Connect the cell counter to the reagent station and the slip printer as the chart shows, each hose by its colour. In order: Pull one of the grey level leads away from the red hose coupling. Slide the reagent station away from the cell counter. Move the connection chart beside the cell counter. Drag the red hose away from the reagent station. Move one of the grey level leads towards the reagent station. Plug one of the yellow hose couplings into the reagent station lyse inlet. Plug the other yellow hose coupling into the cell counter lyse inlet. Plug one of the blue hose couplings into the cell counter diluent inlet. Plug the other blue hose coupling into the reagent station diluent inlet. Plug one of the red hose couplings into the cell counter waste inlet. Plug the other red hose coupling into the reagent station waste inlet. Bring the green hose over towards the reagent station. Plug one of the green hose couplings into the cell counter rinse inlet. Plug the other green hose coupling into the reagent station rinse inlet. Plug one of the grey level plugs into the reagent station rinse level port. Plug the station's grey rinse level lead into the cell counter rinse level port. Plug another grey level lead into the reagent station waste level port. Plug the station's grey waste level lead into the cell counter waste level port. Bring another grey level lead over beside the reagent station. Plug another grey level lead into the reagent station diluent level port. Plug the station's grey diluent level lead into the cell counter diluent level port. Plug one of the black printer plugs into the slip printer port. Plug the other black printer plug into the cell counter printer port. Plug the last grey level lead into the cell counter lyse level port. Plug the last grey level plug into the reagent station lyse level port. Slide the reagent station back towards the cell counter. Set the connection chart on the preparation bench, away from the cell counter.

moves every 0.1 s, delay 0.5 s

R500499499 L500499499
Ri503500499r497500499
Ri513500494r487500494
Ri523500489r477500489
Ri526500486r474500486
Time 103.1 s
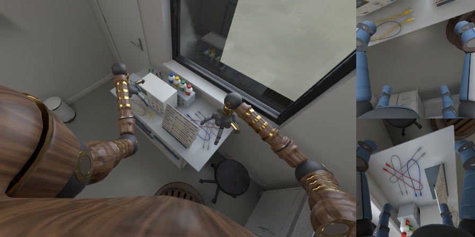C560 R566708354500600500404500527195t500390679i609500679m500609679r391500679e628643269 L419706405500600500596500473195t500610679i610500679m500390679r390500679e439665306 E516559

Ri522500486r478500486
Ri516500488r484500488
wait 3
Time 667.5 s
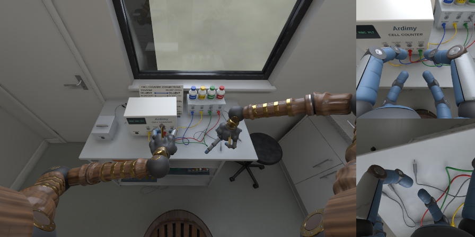C551 R574704369501600502432500573022t500479663i646500658m500521663r354500657e640568321 L483668356500557582570442541056t500538679i537500679m500462678r462500679e381648289 E500550

hold
hold
R500507496e502513498 Le501500500
R499516493500501500500e506531493
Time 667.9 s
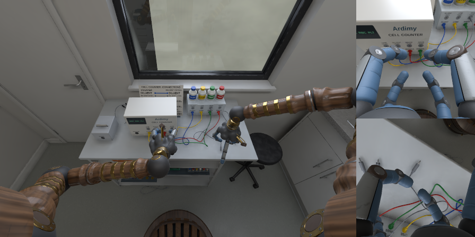C551 R574704369500600502402500519022t500479663i646500658m500521663r354500657e638564322 L483669356500557582570442541056t500538679i537500679m500462678r462500679e381648289 E500550

R499527490499502500500e510545487
R499534489499503500500e505547489
R500537490499503500500
R499534494500502500500e497537494
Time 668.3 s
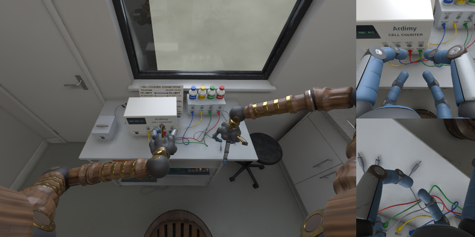C551 R574706368500600502402500519022t500479663i646500658m500521663r354500657e639566322 L483669356500557582570442541056t500538679i537500679m500462678r462500679e381648289 E500550

R498527497e499537490
R499518498e498527493
R500509498
hold
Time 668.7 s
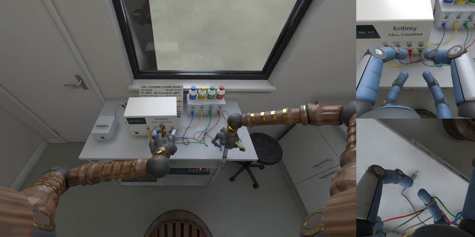C551 R574720364500600500403500522022t500479663i646500658m500521663r354500657e641584317 L483669356500557582570442541056t500538679i537500679m500462678r462500679e381648289 E500550

hold
hold
Rt500505500m500494499
hold
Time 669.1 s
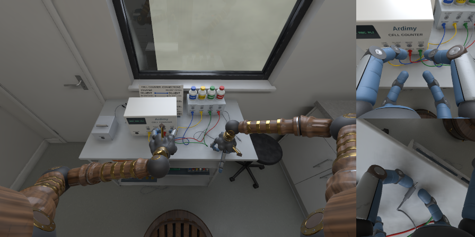C551 R574729364500600500403500523022t500479663i646500658m500521663r354500657e641595314 L483669356500557582570442541056t500538679i537500679m500462678r462500679e381648289 E500550

hold
Rt500505500m500495500
Rt500505500m500495500
hold
Rt500505500m500495500
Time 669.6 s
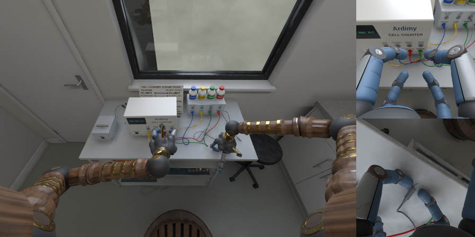C551 R574729364500600500403500523017t500482663i646500658m500519663r354500657e641595314 L483669356500557582570442541056t500538679i537500679m500462678r462500679e381648289 E500550

Rt500505500m501500500
Rt500502498m500496497r501500501
Rt500506495i496500503m500489492r505500504
Rt500506494i491500507m500486490r507500506
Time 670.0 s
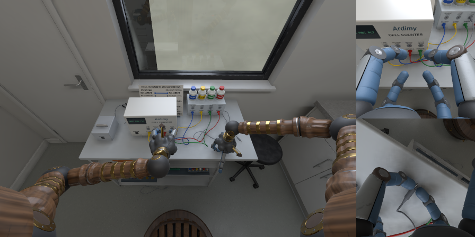C551 R574729364500600500403500523005t500488663i646500658m500512663r354500657e641595314 L483669356500557582570442541056t500538679i537500679m500462678r462500679e381648289 E500550

Rt500507495m500487491r508500506
Rt500508494i492500506m500487490r508500506
Ri492500506r508500506
Ri492500505m500486489r508500505
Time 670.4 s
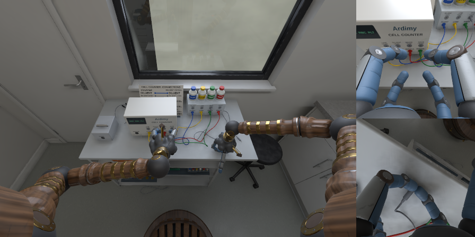C551 R574729364500600500403500523000t500492662i646500658m500510662r354500658e641595314 L483669356500557582570442541056t500538679i537500679m500462678r462500679e381648289 E500550

Rt500509493i492500505r508500505
R499499499t500510492i492500505m500484487r508500505
R499497499i492500505r508500505
R499493499t500511491i491500505m500483486r508500505
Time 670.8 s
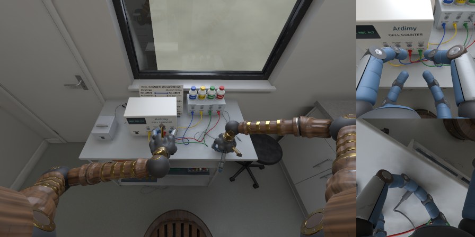C551 R574729364500600500403500523000t500492662i636500665m500508662r364500665e641595314 L483669356500557582570442541056t500538679i537500679m500462678r462500679e381648289 E500550

R499489499i493500504r508500505
R500484499i495500502m500482485r509500505
R500480499t500512490i496500502
R499482499m500481484
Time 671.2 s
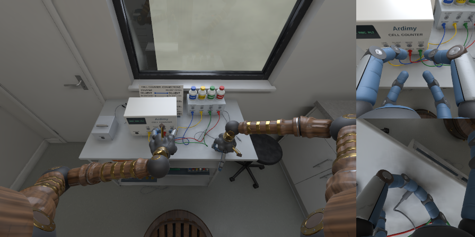C551 R574728364500600501403500523000t500492662i626500672m500508662r369500669e641594314 L483669356500557582570442541056t500538679i537500679m500462678r462500679e381648289 E500550

R499491499i498500501m500481483r503500501
Rt500513489m500480483
Rm500480482r502500501
Rt500513488
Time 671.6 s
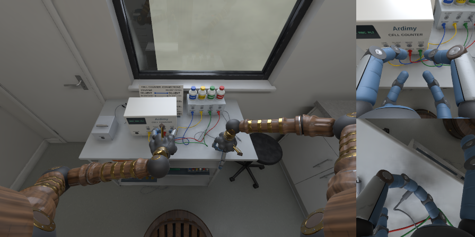C551 R574723364500600501403500523000t500492662i618500676m500508662r379500675e643590313 L483669356500557582570442541056t500538679i537500679m500462678r462500679e381648289 E500550

Rt500514488m500479481
R499498499t500515487m500478480
R497492498499505502500t500517485m500475476
R494483496499511505500t500517484m500474475
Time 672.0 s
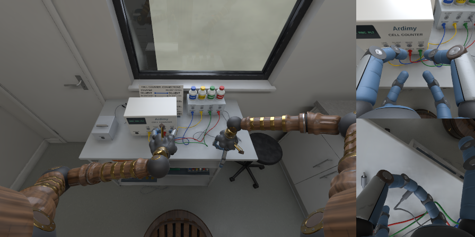C551 R574720364500600500403500523000t500492662i616500677m500508663r384500677e644589313 L483669356500557582570442541056t500538679i537500679m500462678r462500679e381648289 E500550

R491479495498515507500t500518483m500473473e510497489
R489480495497517507500
R488483496497517508500
R487486495496516508500
R487487496496516508500
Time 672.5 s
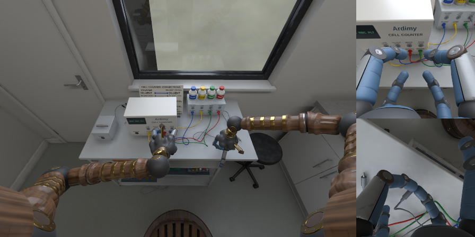C551 R573718363497600499404498528000t500492663i616500677m500508663r384500677e646589311 L483669356500557582570442541056t500538679i537500679m500462678r462500679e381648289 E500550

R487489496496517508500
R487490496495516508500e504507491
R487490497494516507500e502507494
R486490500494516507500
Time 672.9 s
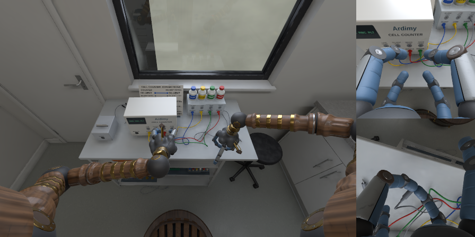C551 R568710362486599498415489552000t500492663i616500677m500508663r384500677e650589306 L483669356500557582570442541056t500538679i537500679m500462678r462500679e381648289 E500550

R485491500493516508500
R486491501493516508500 L504503499502499497500
R487492501493515507500 L511508499504498492500
R487493502492515507500 L515511498505497489500
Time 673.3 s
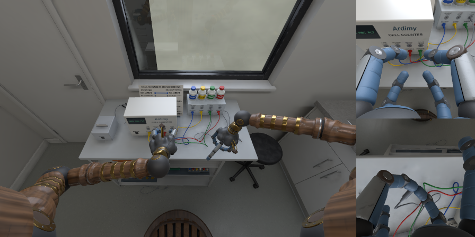C551 R563705360474596495432485572000t500492663i616500677m500508663r384500677e652593301 L483669356500557582570442541056t500538679i537500679m500462678r462500679e381648289 E500550

R487493503492515507500e497510498 L515511498506496487500
R487493503491515507500 L514511499506496486500
R486493504491514507500 L513511499506496486500e505511484
R486494505490514507500 L513510499506497486500e505512485
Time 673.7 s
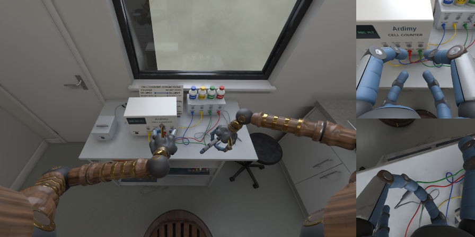C551 R556701360462592493454488588000t500492663i616500677m500508663r384500677e653598297 L484670356501556583568439541056t500538679i537500679m500462678r462500679e382649288 E500550

R487494506490514506500 L512509499506497485500
R488494507490514506500 L511509499505497485500
R488495507489514507500 L511509498505497486500
R488496507488513507500 L511509499506498486500
